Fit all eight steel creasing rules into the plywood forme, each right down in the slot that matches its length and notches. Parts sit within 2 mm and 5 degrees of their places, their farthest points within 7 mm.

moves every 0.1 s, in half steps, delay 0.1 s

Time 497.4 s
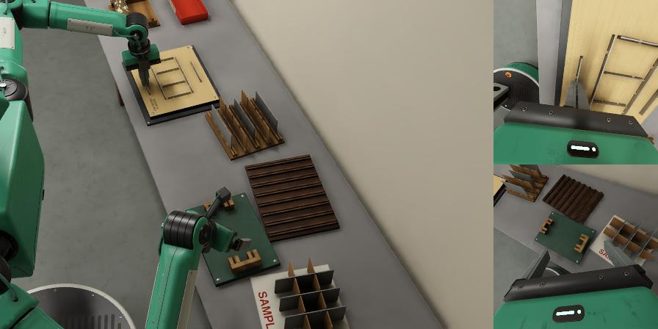C548 R491794464534576555585500447110e450805362 L420844646501600499593499537002e330764632

L498536499
L498534499
L498518499
L498504499
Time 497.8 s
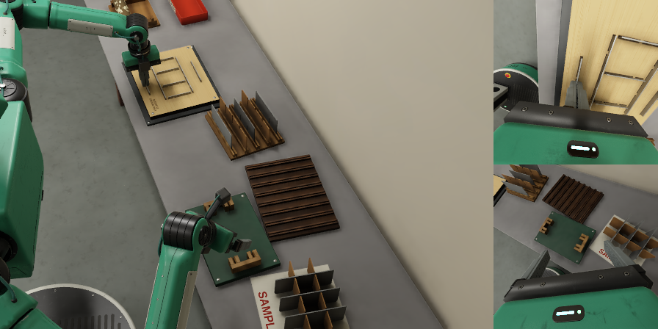C548 R491794464534576555585500447110e450805362 L420844646501600499593499537001e331764632

L498500499
L498500499498500499500
hold
hold
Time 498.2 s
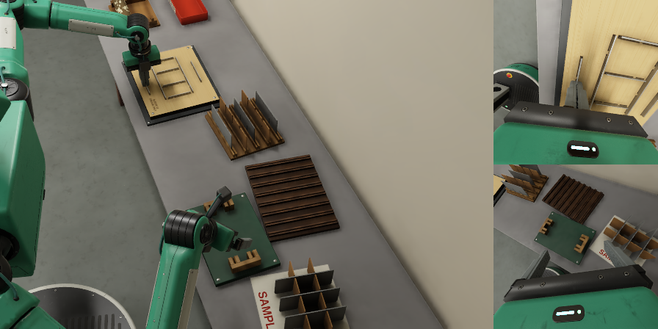C548 R492794465534576555585500447110e450805362 L420844646500600499593500537001e331764632

L498500499498500499512
hold
hold
hold
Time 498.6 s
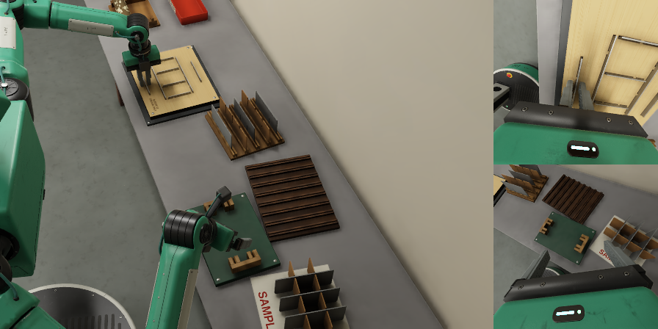C548 R491794465534576555585500447110e450805362 L420844646500600499593500537013e330764632

L498498499
L498484499503500500500
L498472499
L498476499502500501500
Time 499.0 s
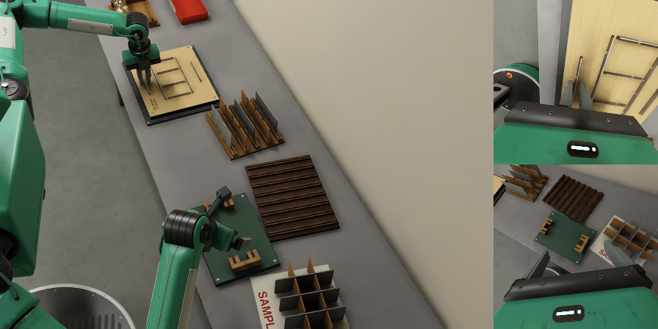C548 R492794465534577555585500447110e450805362 L420841646500600500593500537013e329764631

L498486499
hold
hold
L500498497500500500487
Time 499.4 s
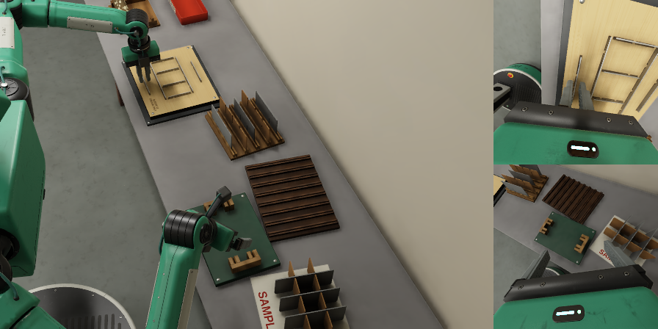C548 R492794465534577555585500447110e450805362 L420840646500600500593500537013e329764631

hold
L498498499
hold
hold
L497504497
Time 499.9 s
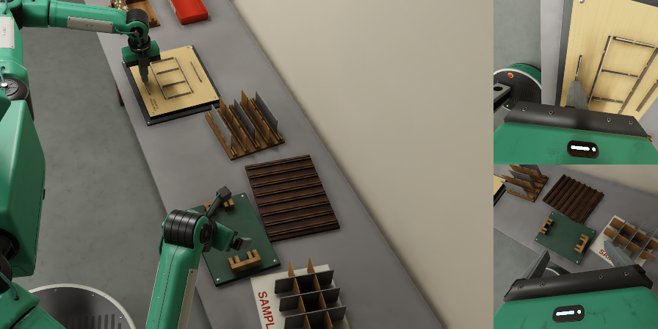C548 R491794465534576555585500447110e450805362 L420840646500600500593500537000e330764631

L497512497
L500514497
L501514498
L500520497
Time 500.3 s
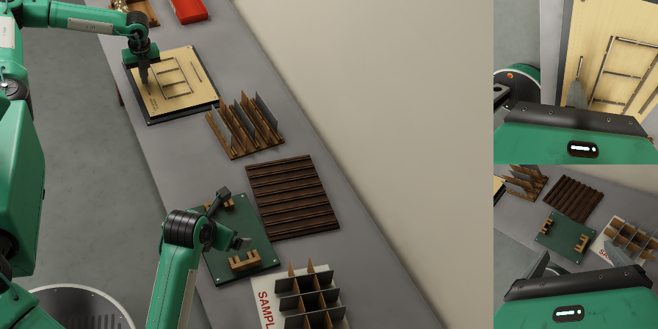C548 R491794465534576555585500447110e450805362 L419842646500600500593500537000e330764631

L500526497
L498532499
L498538499
L498540499
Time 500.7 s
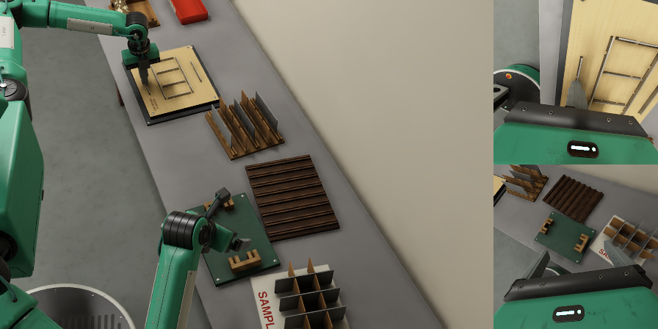C548 R491794464534576555585500447110e450805362 L419842646500600501593499537000e330763632

L498538499
Re500500503 L498522499e502510501
L498506499
L500502497
